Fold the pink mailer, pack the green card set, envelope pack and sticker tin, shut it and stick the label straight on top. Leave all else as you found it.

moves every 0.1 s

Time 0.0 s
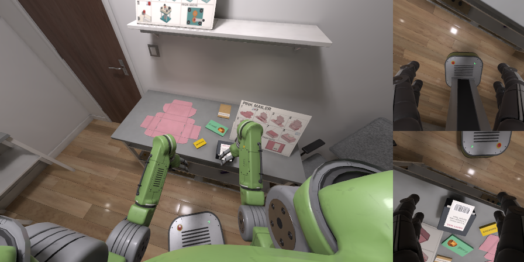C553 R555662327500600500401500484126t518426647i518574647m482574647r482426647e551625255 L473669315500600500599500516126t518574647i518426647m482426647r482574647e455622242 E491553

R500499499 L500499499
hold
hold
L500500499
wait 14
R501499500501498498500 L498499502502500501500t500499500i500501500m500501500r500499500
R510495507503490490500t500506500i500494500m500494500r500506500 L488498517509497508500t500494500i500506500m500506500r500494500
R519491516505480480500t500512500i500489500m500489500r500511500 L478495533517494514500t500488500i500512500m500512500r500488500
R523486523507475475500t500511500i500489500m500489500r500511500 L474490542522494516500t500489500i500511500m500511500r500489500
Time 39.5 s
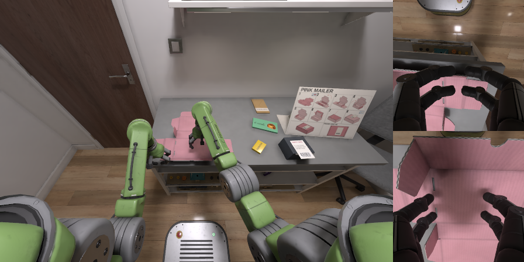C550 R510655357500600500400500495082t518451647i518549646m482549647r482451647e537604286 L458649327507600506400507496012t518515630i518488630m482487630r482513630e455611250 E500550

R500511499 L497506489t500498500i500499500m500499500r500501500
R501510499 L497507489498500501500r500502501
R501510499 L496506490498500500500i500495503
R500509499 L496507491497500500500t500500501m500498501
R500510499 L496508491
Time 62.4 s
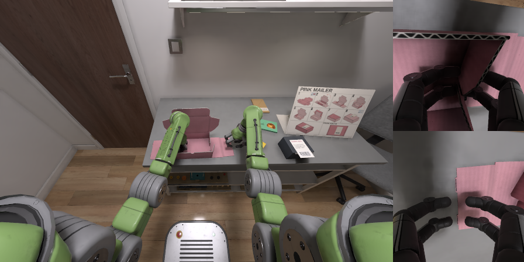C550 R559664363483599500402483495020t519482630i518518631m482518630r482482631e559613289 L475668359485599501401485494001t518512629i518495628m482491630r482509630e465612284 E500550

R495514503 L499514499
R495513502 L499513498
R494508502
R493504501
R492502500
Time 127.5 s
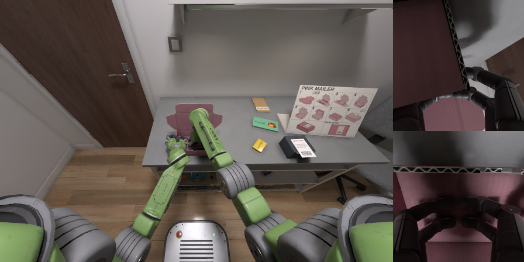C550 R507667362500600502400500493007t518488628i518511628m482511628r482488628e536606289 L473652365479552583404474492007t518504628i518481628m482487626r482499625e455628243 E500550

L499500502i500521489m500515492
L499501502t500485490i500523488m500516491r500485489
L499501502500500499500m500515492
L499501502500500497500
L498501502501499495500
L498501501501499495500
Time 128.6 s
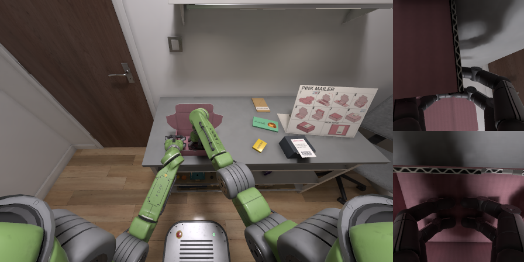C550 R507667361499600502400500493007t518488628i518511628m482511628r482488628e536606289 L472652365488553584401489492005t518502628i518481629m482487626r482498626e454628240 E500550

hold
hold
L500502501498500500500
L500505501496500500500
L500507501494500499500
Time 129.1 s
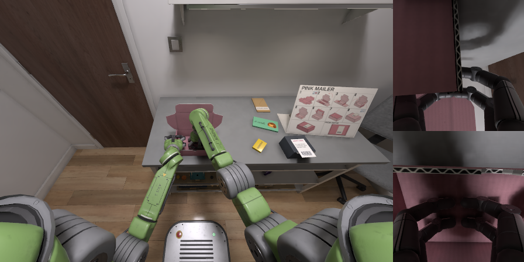C550 R507667362499600502400500493007t518488628i518511628m482511628r482488628e536606289 L472652365489554583401492492005t518502628i518481629m482487626r482498626e454627241 E500550

L499510501494499499500
L499512501493499499500
L499514501493499500500
L499516501493500500500
L499517501493500500500
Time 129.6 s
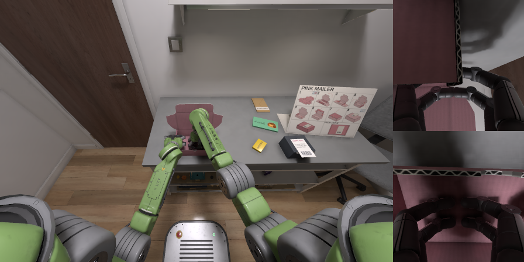C550 R507667362499600502400500493007t518488628i518511628m482512628r482488628e535607290 L472653366490562578400494492005t518502627i518481628m482487626r482498626e455626245 E500550

L499517501
hold
hold
L500514500497500501500t500493496i500512495m500508496r500492495
L502512500497501501500t500500501i500501500m500501500r500499500
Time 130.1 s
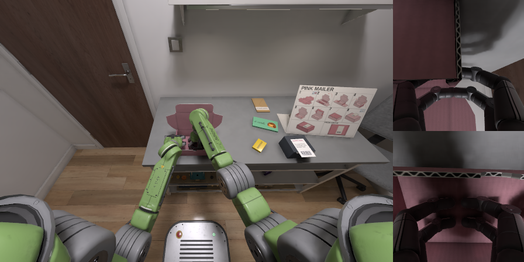C550 R507667362500600502400500493007t518488628i518511628m482512628r482488628e536607290 L472653367491564576400494493005t518502628i518481628m482488626r482499626e456626247 E500550

L503510499497501501500t500501500i500499500m500499500r500501500
R501506498 L504507499497502500500t500502500i500498500m500498500r500501500
R501487498e500497499 L504505499497502500500t500502499i500497500m500497500r500502500
R502465498e500489501 L504502499497502500500t500502499i500497500m500496501r500502501
R506449499i500502501m500502501r500498501e502479500 L504499498498502500500t500512501i500493501m500489504r500513503e501501502
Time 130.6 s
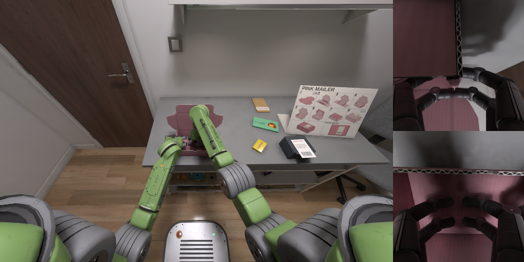C550 R507659360500600501400500493011t518486630i518513630m482513630r482487630e536606288 L473655365494567574400495497013t518507628i518478629m482485625r482502625e456625245 E500550

R513449496 L504495496498502499500t500515502m500485506r500518504
R525458494 L501482494493501497500t501512502i500497501m500491504r500520504
R537465493 L497469492488500495500t501504501i500501501m500498502r500511503
R546472492 L486465487485500496500i500503501m500503501r500503502
R551475491500500500500e520494490 L473469482485500498500i500504501m500505501r500499501e501486510
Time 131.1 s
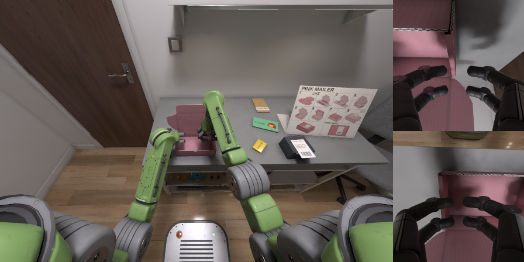C550 R523640357499600501400499493012t518486630i518514630m482514630r482485630e542597285 L470643361499578562400500498029t519520630i518475630m482476630r482521630e457621250 E500550

R553478488502501500500e520506486 L463471477485501499500i500504500m500505500e497485510
R552480485506501500500e520516481 L458472475485501500500i500504500
R553483482511502499500e519524473 L455473474485501500500i500504500m500502500
R553486480514503499500e518529468 L456475474485500500500
R553487477516504500500 L461477477487500500500i500501500
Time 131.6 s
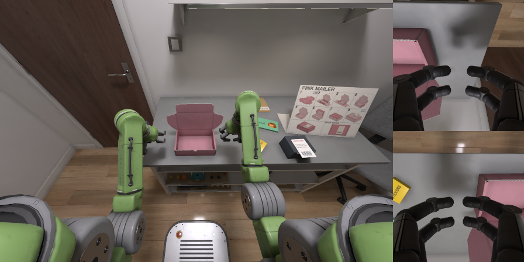C550 R550630350499598518400500496012t518486630i518514630m482514630r482485630e552604273 L449629348500591541400501499023t519520630i518481630m482480631r482519631e454611254 E500550

R551487478516504500500 L469481482490500501500
R541491482512503499500 L481489489494500501500
R528494488508502499500
R514498494
hold
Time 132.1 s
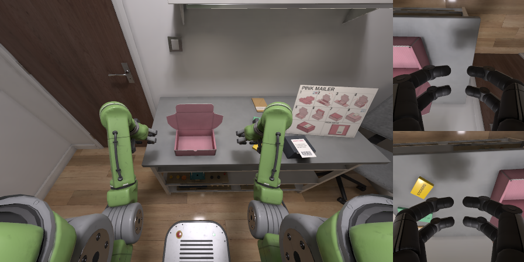C550 R565627345500594534400500500012t518486630i518514630m482514630r482485630e556613261 L443626344500594535400500500023t519520630i518481630m482481631r482519631e452609259 E500550

R501500499500500500500
hold
hold
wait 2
R500499498
R500498497 L500500498
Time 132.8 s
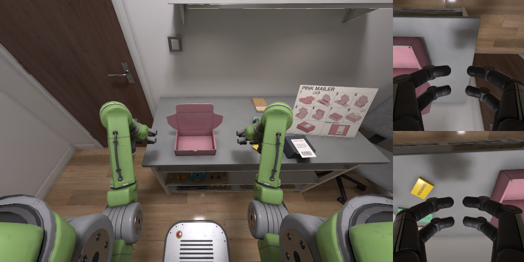C550 R565627344500594534400500500012t518486630i518514630m482514630r482485630e556613261 L443626344500594535400500499023t519520630i518481630m482481631r482519631e452609258 E500550

hold
hold
hold
hold
Lt500508506i500491506m500492506r500508506
Lt500534512i500466513m500466513r500534513
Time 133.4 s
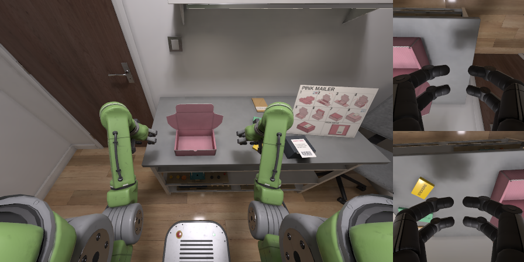C550 R565626344500594534400500500012t518486630i518514630m482514630r482485630e556613261 L443626344500594535400500499034t519525634i518475635m482476635r482524635e453609258 E500550

Lt500562505i500437507m500437507r500563507
Lt500566492i500434494m500434494r500566494
Lt500544486i500451484m500451484r500549484
Li500475487m500475487r500525487
Lt500507494m500490493
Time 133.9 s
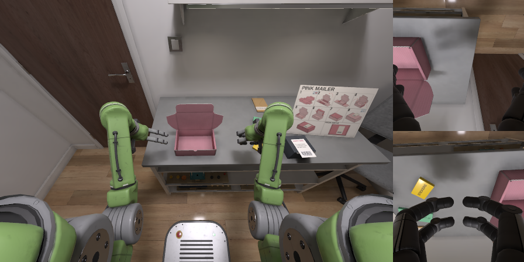C550 R565626344500594534400500500012t518486630i518514630m482514630r482485630e556613261 L443626344500594535400500499126t519598629i518399629m482399630r482601630e453609258 E500550

hold
hold
Rt500490506i500509507m500509507r500491507
Rt500463513i500536515m500536515r500464515
Rt500434506i500567508m500567508r500433508
Rt500432492i500570493m500570493r500430493
